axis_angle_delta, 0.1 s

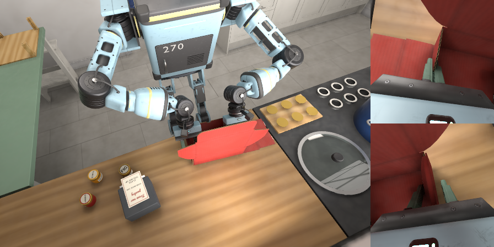R 502 -89 872, 50 -1 -87, -3 -100 0, 43. L 509 129 865, 58 -2 -82, -3 -100 0, 2. Base. Camera 866 -161 1629, -55 9 -83, 25 97 -6

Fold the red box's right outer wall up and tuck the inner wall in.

right position: 0.0 -0.1 -0.1; rotation: 0.08 -0.96 0.25 0.1; gripper: 0.8
left position: -0.1 0.0 -0.3; rotation: -0.58 0.04 -0.81 0.4; gripper: 0.0
base: 0.0 0.0 0.0
